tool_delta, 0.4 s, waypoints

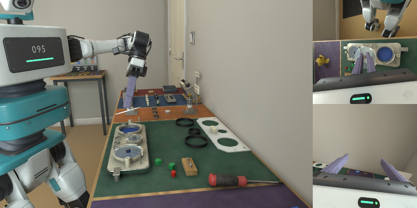R -205 -101 328, 100 7 6, 6 -11 -99, 128. L -116 234 761, -22 89 -39, -26 34 91, 13. Base. Camera 395, -1 29 96, 100 3 0

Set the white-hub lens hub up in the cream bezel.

R500500500 L501525473505500443496 B500500500
